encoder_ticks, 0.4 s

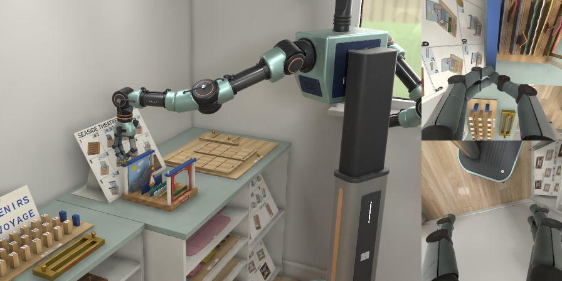R joints -58 6 126 4 -67 -16, 94 -254 -7, 0 0 -100, 94 34 0, 126, tips 0 -75 146, 12 74 147, -12 74 147. L joints 25 61 44 53 -86 -10, 404 740 181, 4 2 -100, -87 -49 -5, 0, tips 0 5 143, 12 -5 145, -12 -7 144. Torso joints 841. Base. Camera -1349 1454 882, 80 -50 -32, -53 -85 0
1386,2120,3476,2090,1284,1866,126,0,-75,146,12,74,147,-12,74,147,2331,2742,2551,2655,1069,1939,0,0,5,143,12,-5,145,-12,-7,144,841,0,0,2048

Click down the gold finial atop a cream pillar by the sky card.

1387,2115,3478,2086,1281,1863,126,0,-75,146,12,74,147,-12,74,147,2349,2728,2522,2636,1080,1922,4,0,11,145,12,-11,147,-12,-10,147,840,0,0,2048
